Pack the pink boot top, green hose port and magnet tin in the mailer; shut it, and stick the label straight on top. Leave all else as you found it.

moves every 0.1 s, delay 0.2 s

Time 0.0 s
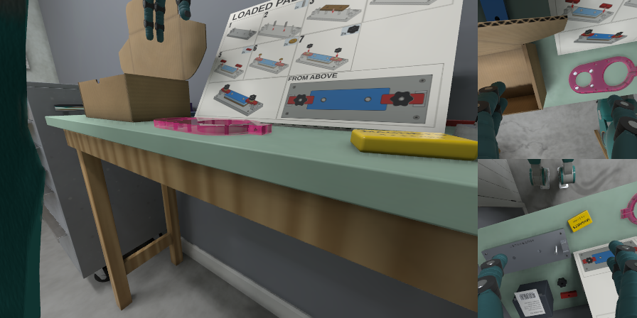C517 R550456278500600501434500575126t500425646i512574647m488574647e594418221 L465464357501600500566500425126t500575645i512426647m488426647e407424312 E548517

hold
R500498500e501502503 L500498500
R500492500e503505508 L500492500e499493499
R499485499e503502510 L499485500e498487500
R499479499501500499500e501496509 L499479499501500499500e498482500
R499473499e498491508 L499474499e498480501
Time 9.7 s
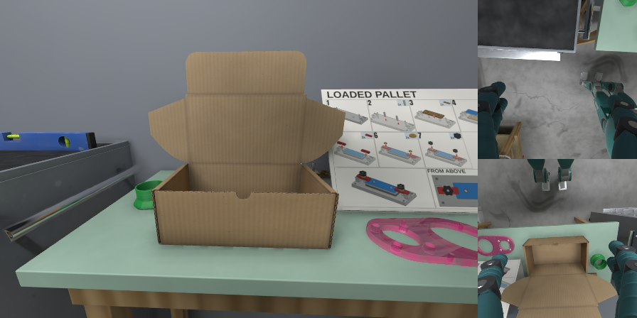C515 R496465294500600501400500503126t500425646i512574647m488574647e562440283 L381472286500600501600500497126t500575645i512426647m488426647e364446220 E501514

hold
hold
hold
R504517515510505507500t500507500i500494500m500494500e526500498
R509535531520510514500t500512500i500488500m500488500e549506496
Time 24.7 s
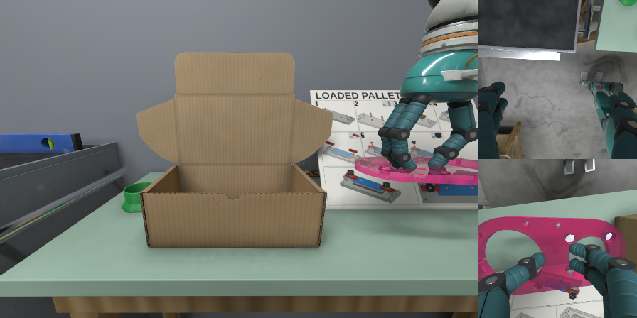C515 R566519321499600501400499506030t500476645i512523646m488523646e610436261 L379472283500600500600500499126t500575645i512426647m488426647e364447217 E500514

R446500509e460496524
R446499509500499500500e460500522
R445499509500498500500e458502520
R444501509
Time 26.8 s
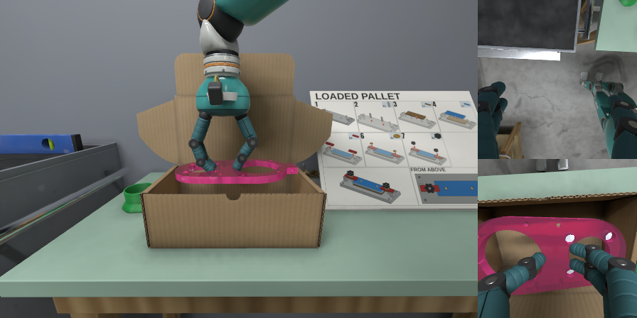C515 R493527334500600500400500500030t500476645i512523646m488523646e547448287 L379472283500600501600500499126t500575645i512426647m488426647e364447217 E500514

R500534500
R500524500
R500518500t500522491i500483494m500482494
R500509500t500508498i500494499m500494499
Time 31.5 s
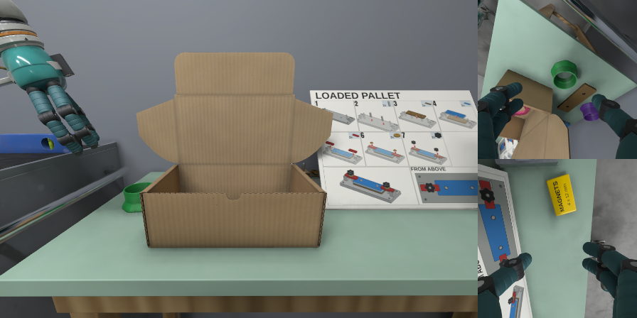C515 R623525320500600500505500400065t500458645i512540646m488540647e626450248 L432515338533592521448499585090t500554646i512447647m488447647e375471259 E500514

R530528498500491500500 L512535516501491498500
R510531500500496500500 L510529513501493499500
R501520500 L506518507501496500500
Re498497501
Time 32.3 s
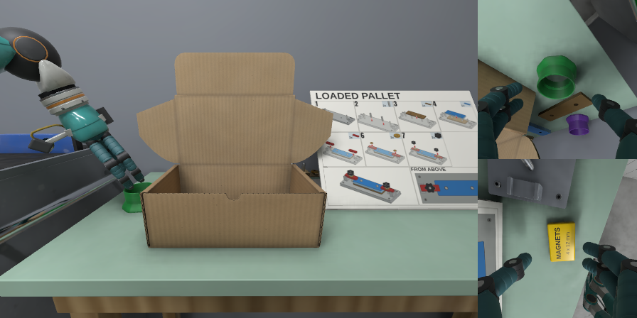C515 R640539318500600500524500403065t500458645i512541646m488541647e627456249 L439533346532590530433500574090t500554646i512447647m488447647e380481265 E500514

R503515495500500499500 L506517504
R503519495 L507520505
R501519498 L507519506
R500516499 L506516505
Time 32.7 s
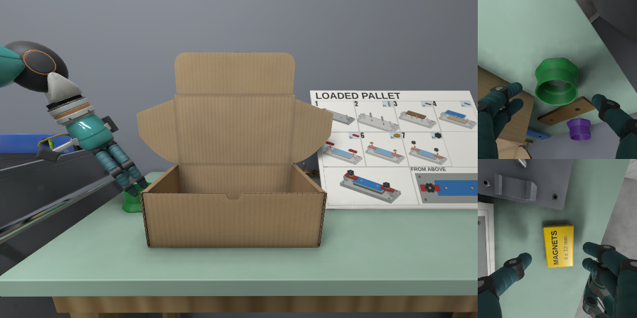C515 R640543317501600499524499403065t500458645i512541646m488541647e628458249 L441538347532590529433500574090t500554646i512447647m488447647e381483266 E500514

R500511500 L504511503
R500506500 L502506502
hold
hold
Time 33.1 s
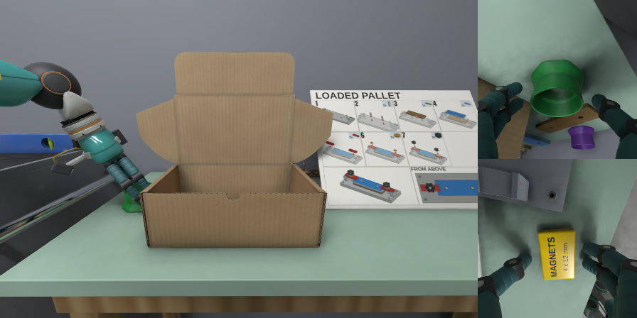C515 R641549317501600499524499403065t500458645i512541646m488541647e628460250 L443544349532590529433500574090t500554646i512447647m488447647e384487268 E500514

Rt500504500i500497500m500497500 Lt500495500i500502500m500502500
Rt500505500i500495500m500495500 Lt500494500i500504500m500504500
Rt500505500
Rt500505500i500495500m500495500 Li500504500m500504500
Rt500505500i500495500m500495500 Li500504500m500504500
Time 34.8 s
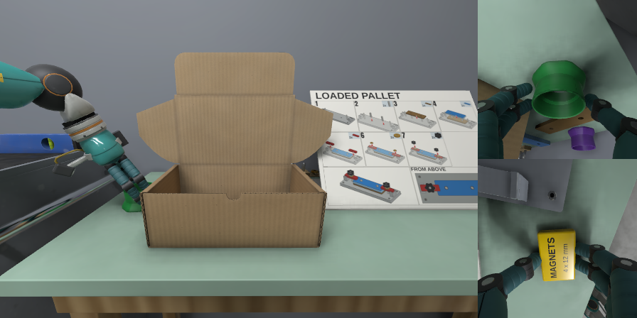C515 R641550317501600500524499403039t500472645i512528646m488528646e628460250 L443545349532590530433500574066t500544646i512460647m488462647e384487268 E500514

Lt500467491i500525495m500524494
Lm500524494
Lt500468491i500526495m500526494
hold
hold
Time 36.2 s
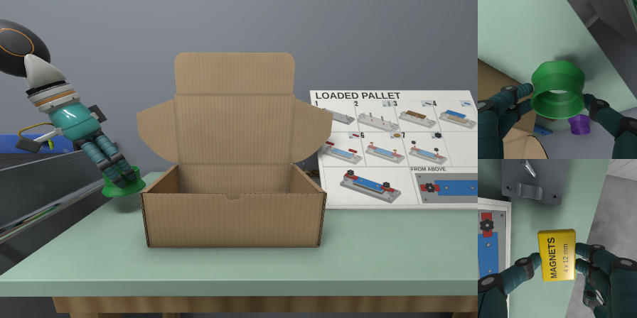C515 R637525317500600500521500402038t500473645i512528646m488528646e629452244 L438531342532590530432500573061t500540645i512461646m488463647e377479261 E500514

R445498506500518500500e491491512 L496479482500479500500
R444500506500518500500e490493514 L497482482500477500500
R445500505500518500500e488494517 L498485484499478500500
R445501505499519500500e486496520 L499488487499480500500
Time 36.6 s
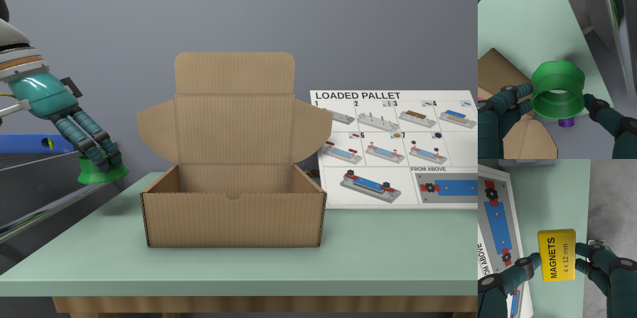C515 R615520319501600500498500400038t500473645i512528646m488528646e626448247 L435521333525590537417500555061t500540645i512461646m488463647e372472254 E500514

R444498506500520501500e483493521 L499488490500483500500
R444500505500520501500 L499495494499490500500
R445500505500519500500
R445500506500520500500 L500500500
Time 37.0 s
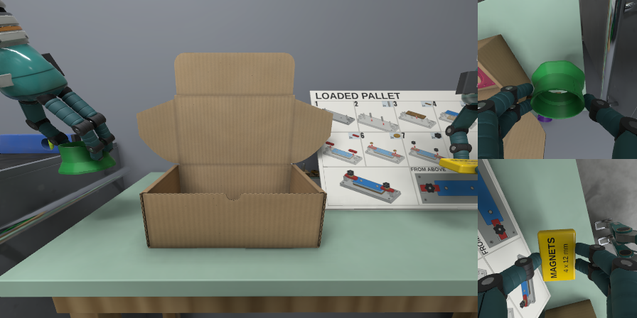C515 R591520322501600500469500405038t500473645i512528646m488528646e620445255 L434515327513590542404500528061t500540645i512461646m488463647e371468252 E500514

R445500506500520500500
R445500506500520500500e468493525
R444500505500521500500e464492525
R445499505500521500500e463494523
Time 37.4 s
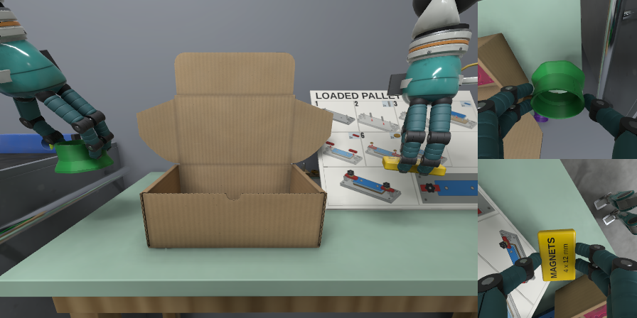C515 R567520325501600500443501418038t500473645i512528646m488528646e609443266 L434515327511590542403501525061t500540645i512461646m488463647e371468252 E500514

R445500506500520501500e462497522
R444499506500520501500
R445500505500519500500
R444499506500519500500
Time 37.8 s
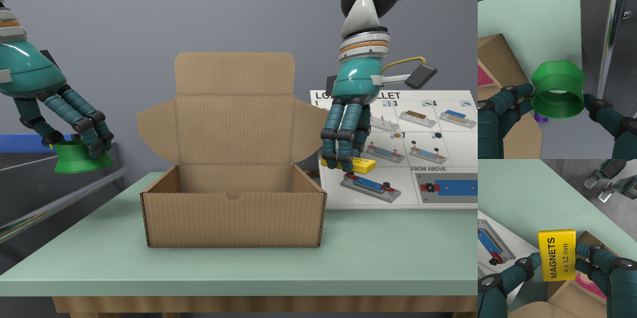C515 R542520327500600500421500439038t500473645i512528646m488528646e593440276 L434514327512590542403501525061t500540645i512461646m488463647e371467252 E500514

R445500506500519500500
R445501506501518500500
R444500505501518500500
R444500505500518500500
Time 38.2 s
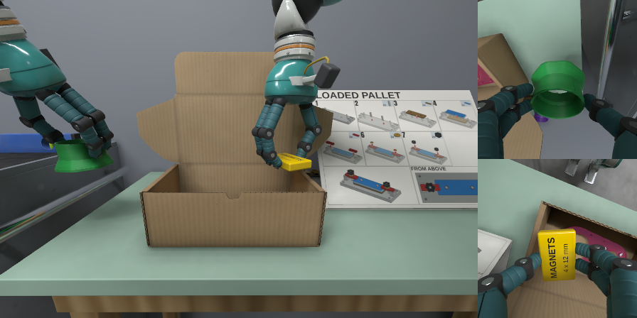C515 R518519330500600500407500464038t500473645i512528646m488528646e573441284 L434514327512590542403501525061t500540645i512461646m488463647e371467252 E500514

R446500506500517500500
R455500505501514500500
R466500504501510501500
R482500502500505501500
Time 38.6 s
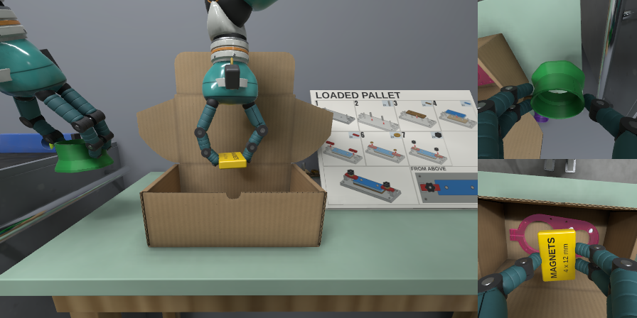C515 R493519332501600500400501490038t500473645i512528646m488528646e550445286 L434514327511590542403501525061t500540645i512461646m488463647e371467252 E500514

hold
hold
R501499500501500500500
hold
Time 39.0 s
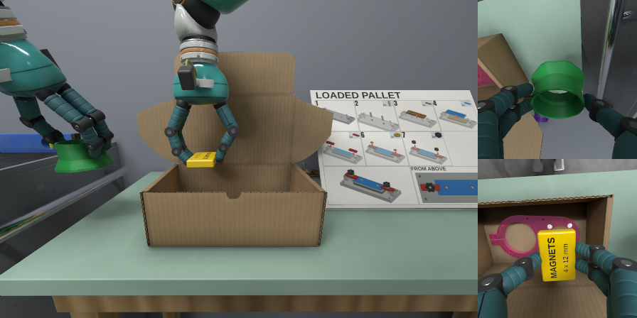C515 R484520333500600500400500500038t500473645i512528646m488528646e540448286 L434514327512590542403501525061t500540645i512461646m488463647e371467252 E500514

hold
R501515502
R501531503499499500500
R501540502
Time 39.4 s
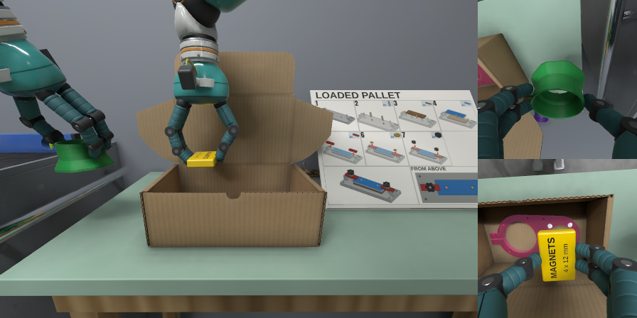C515 R484519333500600501400500500038t500473645i512528646m488528646e540447286 L434514327512590542403501525061t500540645i512461646m488463647e371467252 E500514

R500541501500500500500
R500536499
R500528499
R500520500
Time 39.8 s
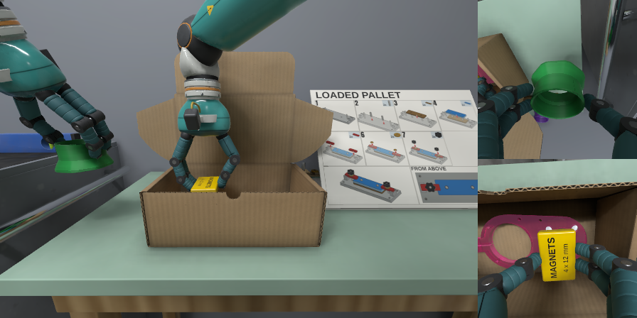C515 R484535334500600500400500500038t500473645i512528646m488528646e539456288 L434515327512590542403501525061t500540645i512461646m488463647e371467252 E500514

R500515500t500522493i500481495m500481495
R500508500t500507498i500493499m500493499
Rt500499500i500501500m500501500
Rt500498500i500502500m500502500
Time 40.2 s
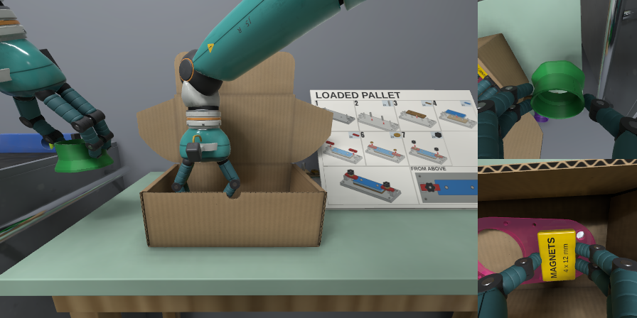C515 R484545334500600500400500500039t500473645i512528646m488528646e538462288 L434514327512590542403501525061t500540645i512461646m488463647e371467252 E500514

Rt500498500i500503500m500503500
Rt500497500i500504500m500504500
Rt500494500i500506500m500505500
Rt500495500i500506500m500506500
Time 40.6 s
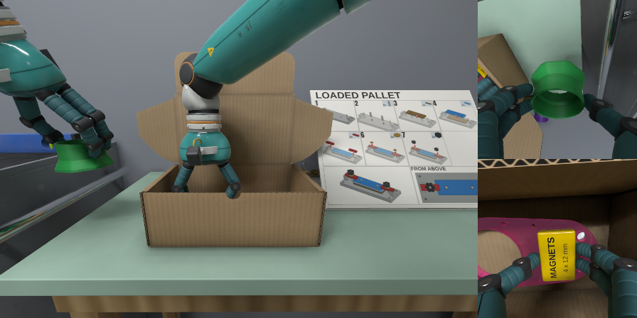C515 R484546334500600500400500499044t500469645i512530646m488531647e538462288 L434514327512590542403501525061t500540645i512461646m488463647e371467252 E500514

R499500500m500506500
Ri500501500 Li500527494
Ri500499500m500504500
hold
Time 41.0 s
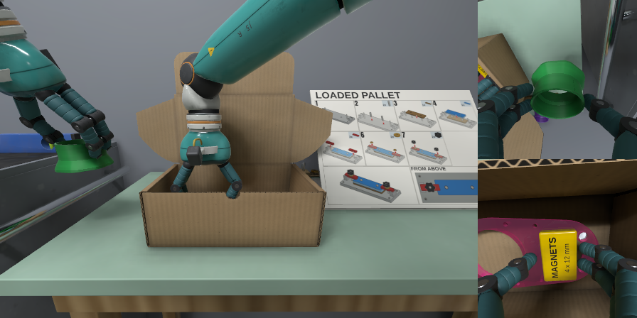C515 R484545334500600500400500500053t500464645i512536646m488534646e538462288 L434514327512590542403501525061t500540645i512461646m488463647e371467252 E500514

hold
hold
R500499500
R500491500t500500501m500500501
R500479500m500498500
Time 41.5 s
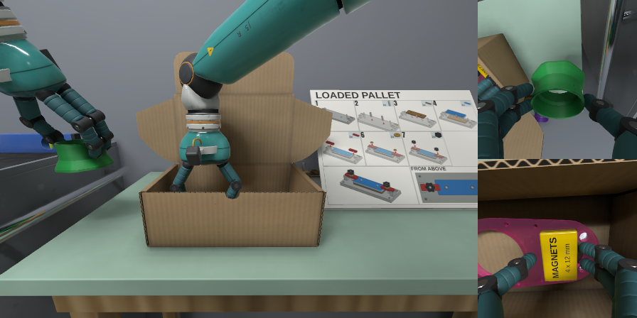C515 R484545334500600500400500500055t500464645i512535646m488537646e538462288 L434514327512590542403501525061t500540645i512461646m488463647e371467252 E500514

R500464500
R501453500
R504446500500497500500
R510446499499491500500m500499500
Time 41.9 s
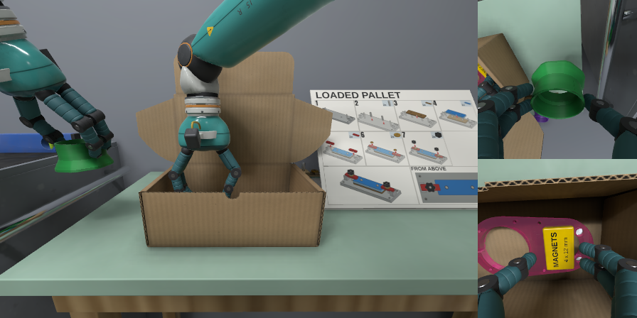C515 R484537334500600500400500500055t500464646i512535646m488536646e539457288 L434514327512590542403501525061t500540645i512461646m488463647e371467252 E500514

R524458497499478500500
R539474495500466500500t500505499i500496500m500496500
R546485494500459501500t500512499i500488500m500488500e548483497
R548488494499456501500t500512500i500488500 L504499500
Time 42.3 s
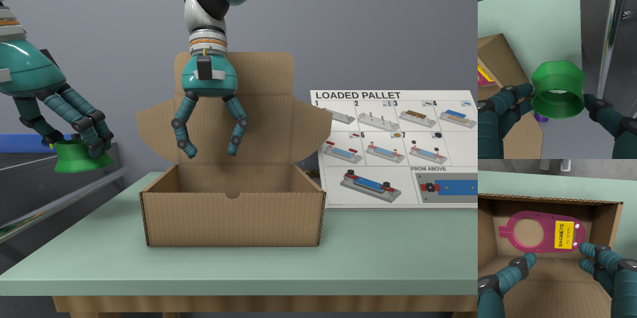C515 R490515333500600500401500483054t500464646i512535646m488536646e546445286 L434514327512590542403501525061t500540645i512461646m488463647e371467252 E500514

R548489493499456500500t500506500i500489500m500489500 L518500501500499500500
R549491493500455500500t500507498i500495499m500495499 L535501502500497500500
R550491494500455500500t500503500i500498500m500498500 L549500503500495501500
R551490494499455500500t500506499i500496499m500496499 L557499504500495501500
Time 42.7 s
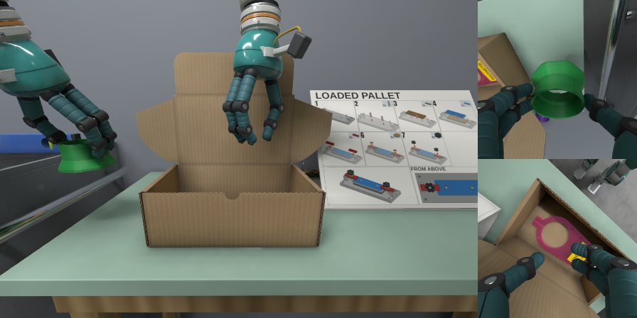C515 R510509330500600500431500427032t500475645i512524647m488525646e568439284 L437515327512590542403501525061t500540645i512461646m488463647e372468255 E500514

R550489493499455500500t500513496i500490497m500490497 L559500504500495500500
R549490493500455500500t500501500i500499500m500499500 L557500503500495500500
R548490493500454501500t500496501i500502501m500502501e538501480 L558500503501495500500e550501534
R547491494500455501500t500492503e534501480 L558500504501495500500e552499530
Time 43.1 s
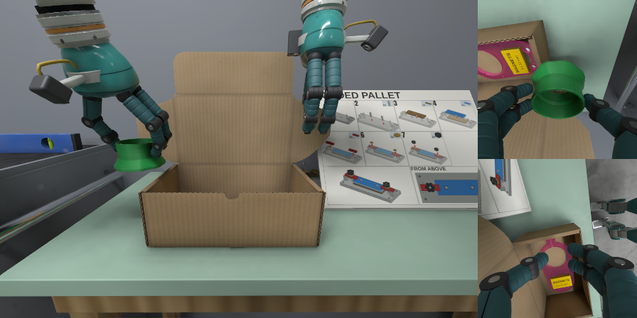C515 R532505327500600500492500400020t500482644i512519645m488519645e588440278 L461515329508590543402500518061t500540645i512461646m488463647e388473272 E500514

R547490494500457500500 L559500504500495500500e555499526
R544492494499459500500 L557501503500495500500
R535492495500467500500 L548498503501496500500
R525496496500477500500 L536500501500498500500
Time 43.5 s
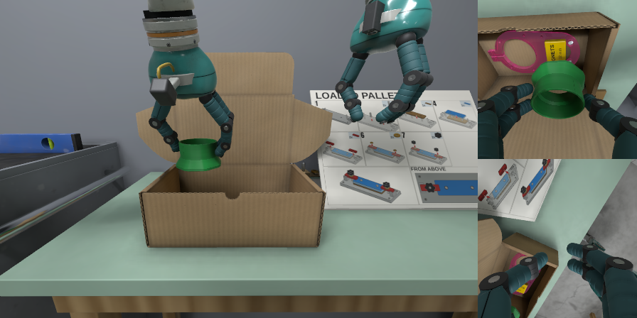C515 R553501324500600500556500417025t500479645i512520646m488521646e604441269 L486515330504590543400500510061t500540645i512461646m488463647e411473286 E500514

R512497499500488500500 L518500501500499499500
R503499500 L505500500
hold
hold
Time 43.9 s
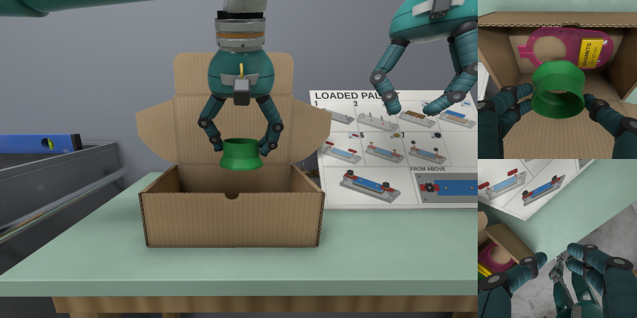C515 R565498323499600500582500443025t500478645i512521646m488521646e610442264 L502515331502590544400500506061t500540645i512461646m488463647e427473290 E500514

L499514501500506500500
L498529501500511500500
L497539501500508500500
L498540501
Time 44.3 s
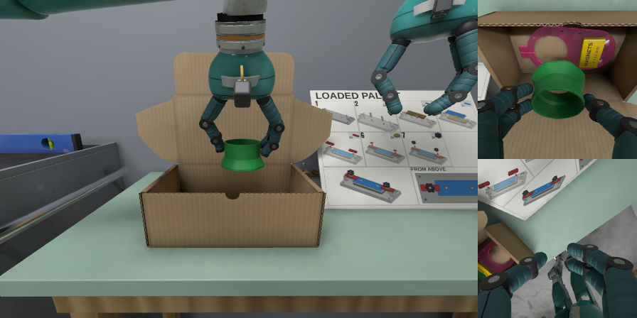C515 R565498323500600500582500443025t500478645i512521646m488521646e611442264 L502517331504590544400500509061t500540645i512461646m488463647e426474290 E500514

L500537500
L501529499
L500521499
L500515500t500476495i500520496m500520496
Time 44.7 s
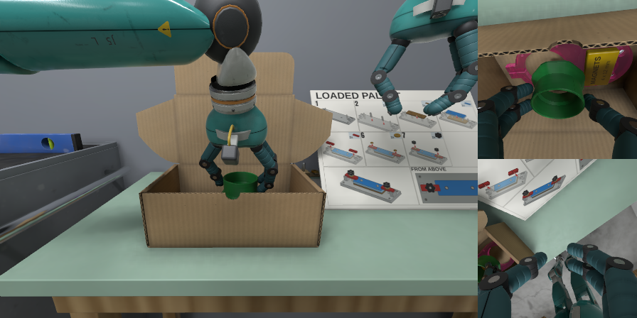C515 R565498323500600500582500443025t500478645i512521646m488521646e611442264 L502534331507590543401500516061t500540645i512461646m488463647e423484289 E500514

L500508500t500492499i500507499m500507499
Lt500501500i500499500m500499500
L500500500t500502500i500498500m500498500
Lt500503500i500497500m500497500
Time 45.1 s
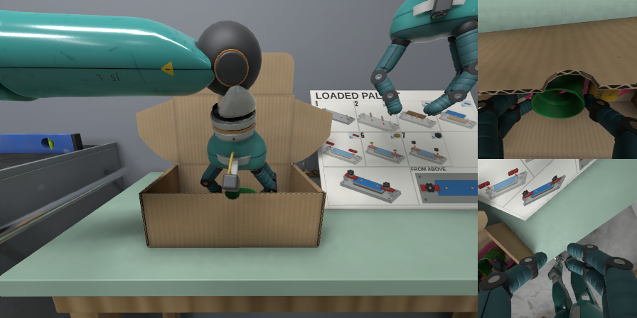C515 R565498323500600500582500443025t500478645i512521646m488521646e611442264 L502540331507590544401500516062t500541645i512461646m488463647e424488288 E500514

R500500500 Lt500503500i500496500m500496500
Lt500504500i500495500m500494500
Lt500502500i500497500
Lm500497500
hold
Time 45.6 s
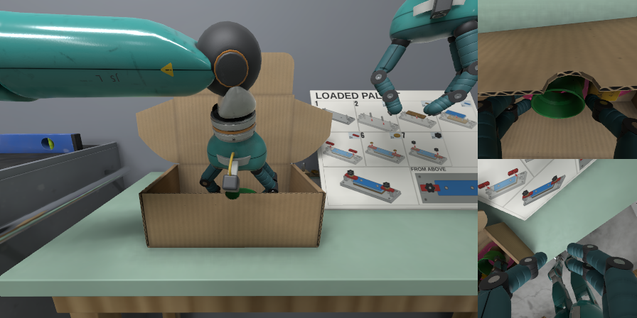C515 R565498323500600500582500443025t500478645i512521646m488521646e611442264 L502541331507590544401500516071t500545645i512456646m488458647e424488288 E500514

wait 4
L500498500
L500491500e501491502
L500481500
L500468500
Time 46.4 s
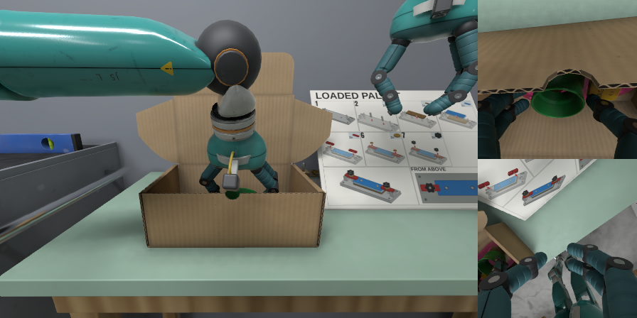C515 R565498323500600500582500443025t500478645i512521646m488521646e611442264 L502540331507590544401500516074t500546645i512455646m488455647e423488288 E500514

L499458500499501501500
L493454499498506502500
R499499500500498500500t500501500 L485457498496513504500
R490493501500490500500t500504499i500498500m500498500 L474467497492524506500
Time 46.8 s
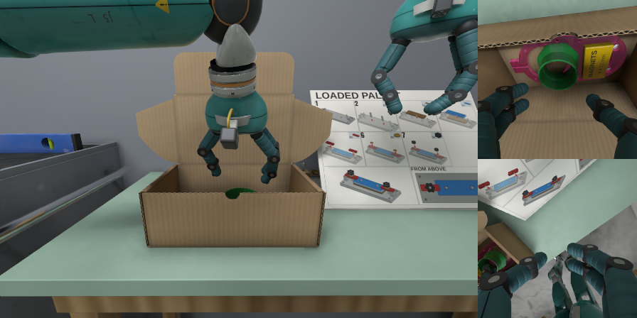C515 R565498323500600500582500443025t500478645i512521646m488521646e611442264 L501525331507590543402499518074t500546645i512455646m488455647e423480289 E500514

R480485501500480500500t500501500i500501500m500501500 L466480497489533508500t500495500i500505500m500504500
R471477502500468500500i500499500m500499500 L461487496489537510500t500487500i500512500m500512500
R465472502500460500500e476489514 L460490496489539510500i500512500
R461469502500454500500e470488516 L460490496489540510500t500488500i500512500m500512500
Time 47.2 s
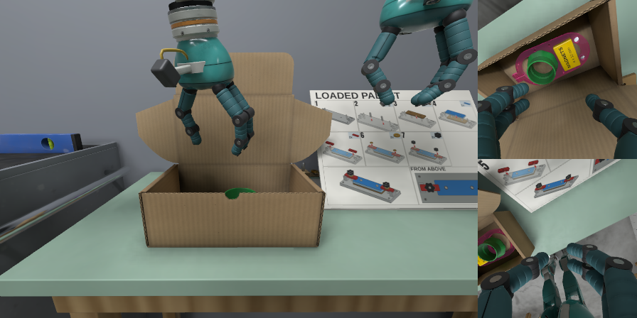C515 R559494323500600500592500462023t500480645i512520646m488521646e608441266 L489512329511595528416494554070t500544645i512457646m488457647e414471287 E500514

R459468502500452500500e468490516 L460491495491539510500t500488500i500512500m500512500
R457467505501450500500e463490517 L458490495493540509500t500488500i500512500m500512500
R456470508502451499500e459491517 L457491494494541507500t500497499i500503499m500503499
R455472514504454497500e455490514 L457489495496542505500t500487496i500510497m500511497e479489487
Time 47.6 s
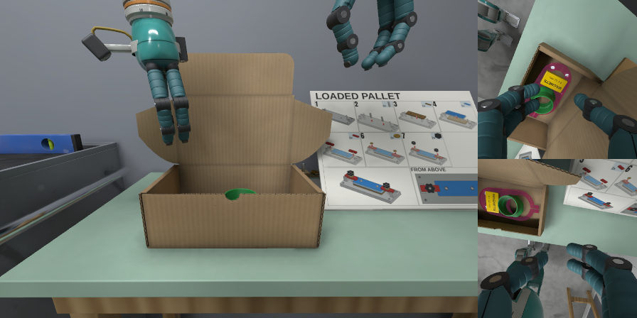C515 R542480324500600500595500531023t500479645i512520646m488520646e596437272 L471508327506599508462495593039t500528645i512472646m488471647e405467283 E500514

R456476520507457496500 L457489494497542504500t500498500i500501500m500502500e477483483
R459482527509462496500 L458490494499542502500t500489498i500508499m500509498e475487481
R461487532511466496500i500501500 L459491494500542501500t500503502i500499502m500500501
R463491536513469495500 L460492494500540500500t500496500i500503500m500504500
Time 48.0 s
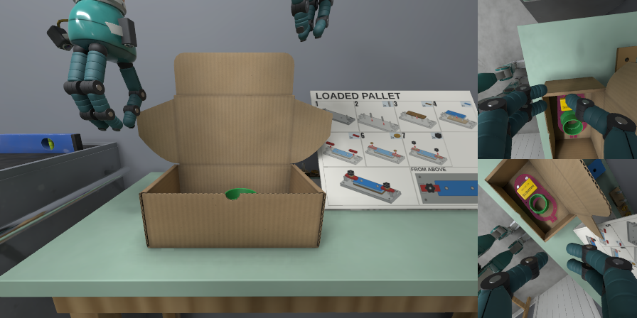C515 R522468332503600509555491583023t500479645i512519646m488520646e576433279 L452504324500600500524500597023t500520644i512479645m488479646e396462277 E500514

R465492536514472495500 L463490494500537500500t500505502i500498501m500497501
R471494531512477496500 L470493495500529500500m500498501
R478495524510482498500 L479495497500521500500
R489497514506490499500 L489497499500511500500
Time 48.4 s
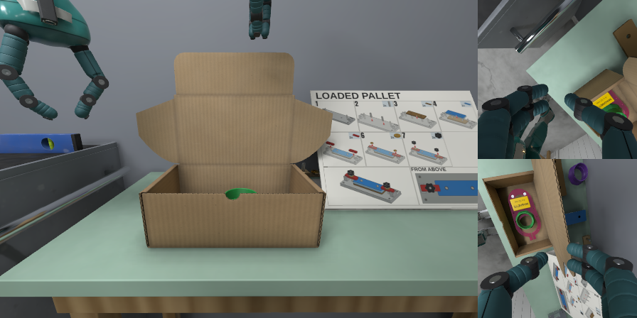C515 R507464347503596527512473595024t500479645i512520646m488520646e557433281 L435500322500600500573500568021t500519645i512480646m488481646e386461269 E500514

R498499505
L500500500
L500500500500500501500
hold
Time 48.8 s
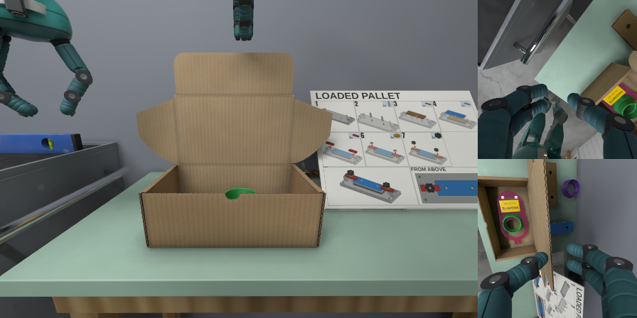C515 R502463352501594534500466594024t500479645i512520646m488520646e550433281 L430499321500600500582500557025t500522646i512479646m488479647e383460266 E500514

R500502500
R500512500
R500522500500500501500
R500526501
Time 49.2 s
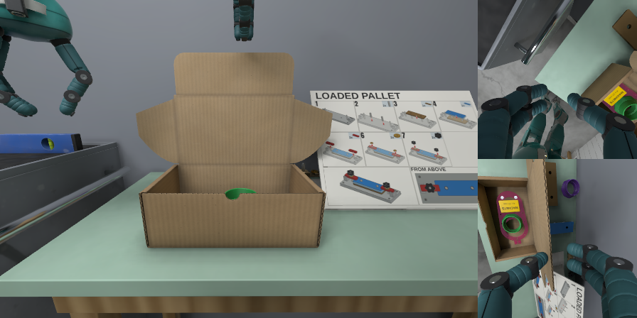C515 R502464352501594534500466594024t500479645i512520646m488520646e551433281 L430499321500600500582500557025t500522646i512479646m488479647e383460266 E500514

R501523500
R500514499 L500500500
R500505500
hold
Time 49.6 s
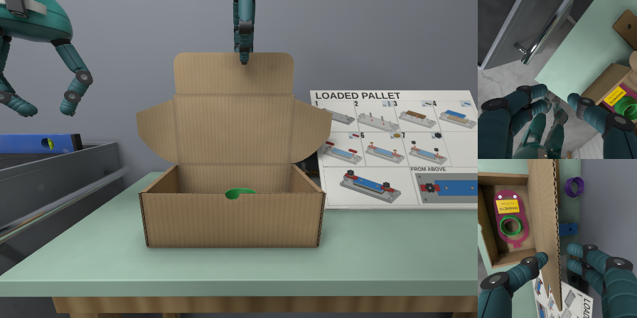C515 R502474352500594534500466594024t500479645i512520646m488520646e556437284 L430499321500600500582500557025t500522646i512479646m488479647e383460266 E500514

Rt500504500i500497500m500497500
Rt500505500i500496500m500496500
Rt500505500i500496500
Rt500505500i500496500m500496500
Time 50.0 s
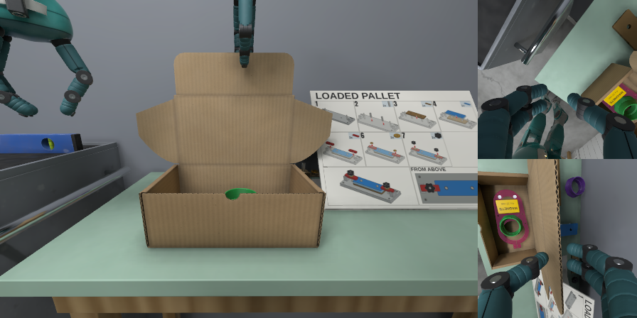C515 R502474352500594534500466594021t500481645i512519646m488519646e556438284 L430499321500600500582500557025t500522646i512479646m488479647e383460266 E500514

Rt500505500i500496500m500496500
Rt500505500i500496500m500496500
Rt500505500i500496500m500496500
Rt500505500i500496500m500496500
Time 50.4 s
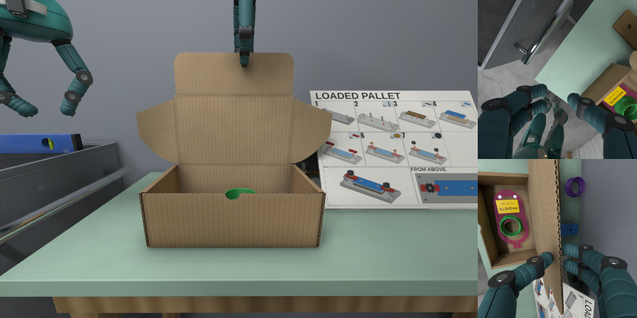C515 R502474352500594534500466594010t500487645i512515646m488514646e556438284 L430499321500600500582500557025t500522646i512479646m488479647e383460266 E500514

Rt500505500i500496500m500496500
Rt500504500i500496500m500496500
Rt500500499i500495500m500501500
Rt500506497i500496498m500496498
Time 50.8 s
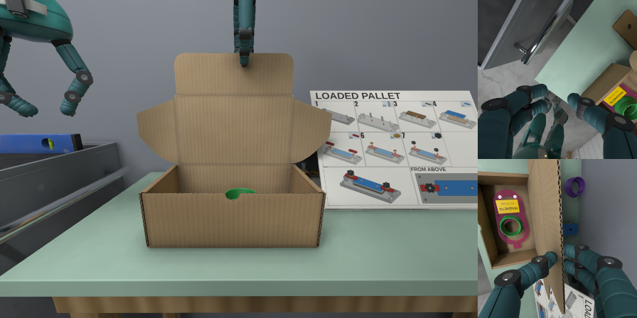C515 R502474352500594534500466594001t500492646i512511647m488510647e556438284 L430499321500600500582500557025t500522646i512479646m488479647e383460266 E500514

Rt500517491i500488494m500488494
Rt500527484i500482490m500480490
Rt500527482i500480489m500479489
Rt500526483i500479489m500479490
Rt500525484
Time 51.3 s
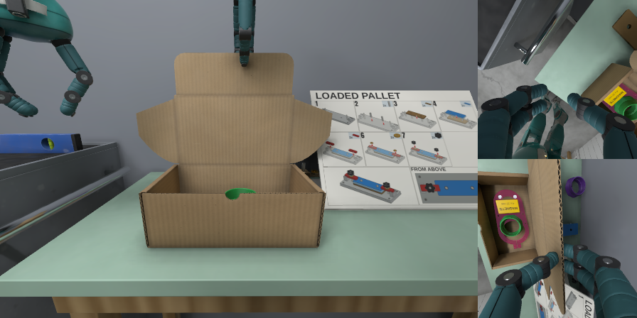C515 R502475352500594534500466594000t500494645i512509646m488509646e556438284 L430499321500600500582500557025t500522646i512479646m488479647e383460266 E500514

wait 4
R500499500
hold
hold
R500501494508500500500
R500503487516501500500
R502505482521501500500
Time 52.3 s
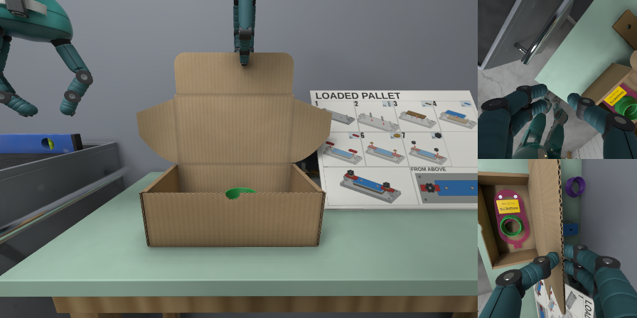C515 R502475352500594534500466594000t500495644i512509646m488509646e556438284 L430499321500600500582500557025t500522646i512479646m488479647e383460266 E500514

R502507482522500500500
R501510483522500500500
R501513484522500500500
R501516485523500500500t500523486i500478488m500478488
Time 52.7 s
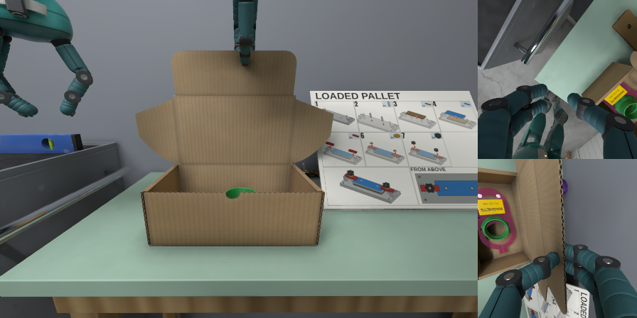C515 R502475346500580560501440580000t500495644i512509646m488509646e570435281 L430499321500600500582500557025t500522646i512479646m488479647e383460266 E500514

R501519486522500499500
R502522489522501499500t500521487i500475487m500476487
R502525491523501499500t500519489m500474487
R502527494523501499500t500520487i500476488m500475488
